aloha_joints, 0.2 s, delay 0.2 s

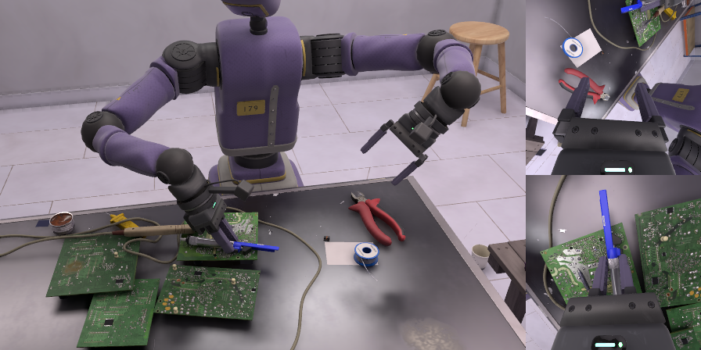R joints 81 52 -67 100 -92 69 -26, 451 -115 100, 18 46 -87, 93 -36 0, 16. L joints 127 56 -107 80 140 -80 158, 439 169 231, -5 -65 -76, -66 -55 51, 68. Torso joints 125. Camera 1182 -161 735, -82 12 -56, 16 99 -2
[2.209, 0.979, -1.867, 1.404, 2.449, -1.399, 2.759, 1.00, 1.412, 0.899, -1.177, 1.746, -1.602, 1.200, -0.453, 0.24, 0.125]

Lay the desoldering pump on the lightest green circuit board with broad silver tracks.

[2.209, 0.979, -1.867, 1.404, 2.449, -1.399, 2.759, 1.00, 1.418, 0.898, -1.175, 1.746, -1.598, 1.207, -0.450, 0.46, 0.125]
